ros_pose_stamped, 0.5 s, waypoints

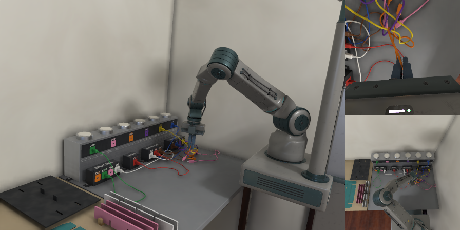R 492 30 114, 1 1 -100, -95 -31 -2, 3. Camera -154 1229 573, 53 -82 -22, -83 -55 8
pose: {position: {x: 0.4925, y: 0.0302, z: 0.1144}, orientation: {x: -0.810, y: 0.586, z: -0.001, w: 0.009}}
gripper: {position: 0.0027}

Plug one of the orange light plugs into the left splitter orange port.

pose: {position: {x: 0.4851, y: 0.0328, z: 0.1256}, orientation: {x: -0.810, y: 0.587, z: -0.002, w: 0.009}}
gripper: {position: 0.0000}
